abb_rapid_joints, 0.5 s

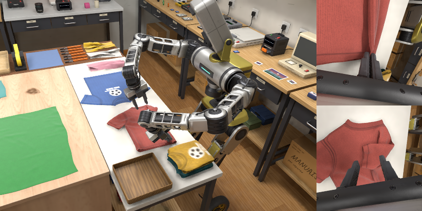R joints 100 25 -101 87 -65 91 -35, 424 -89 940, -29 2 -96, -95 -8 29, 47. L joints 92 30 -107 80 -56 99 -45, 386 150 888, -61 -4 -79, -79 5 61, 3. Torso joints 368. Base. Camera 905 961 1767, -39 -71 -58, -89 45 5
T_ROB_R: MoveAbsJ [100.2,25.3,-101.2,86.6,-65.0,91.5,-35.2], vmax, fine, tool0;
T_ROB_R: g_MoveTo 46.7;
T_ROB_L: MoveAbsJ [92.2,30.4,-106.7,80.4,-55.5,98.6,-44.9], vmax, fine, tool0;
T_ROB_L: g_MoveTo 2.9;
Set_torso [368.2];
Set_base [0.0,0.0,0.0];

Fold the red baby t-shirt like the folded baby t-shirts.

T_ROB_R: MoveAbsJ [106.2,29.0,-101.5,102.6,-71.7,85.1,-18.1], vmax, fine, tool0;
T_ROB_R: g_MoveTo 55.7;
T_ROB_L: MoveAbsJ [92.2,30.3,-106.8,80.3,-55.5,98.7,-44.9], vmax, fine, tool0;
T_ROB_L: g_MoveTo 5.9;
